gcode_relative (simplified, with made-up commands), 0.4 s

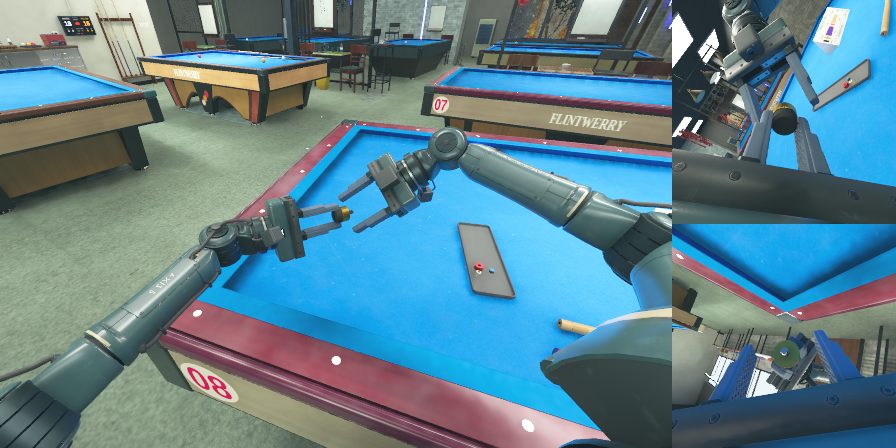R 528 -257 242, 30 73 -61, -90 0 -44, 66. L 529 -216 241, 1 -100 0, -32 0 -95, 26. Base. Head -24 36. Camera 110 -36 554, 74 -33 -59, -41 -91 0

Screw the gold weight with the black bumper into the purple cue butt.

T1 G91 G1 X-39.0 Y-58.4 Z-7.0 A-5.4 B4.2 C-4.6 S65.7
T2 G91 G1 X-0.3 Y39.9 Z0.8 A0.0 B2.2 C0.1 S0.0
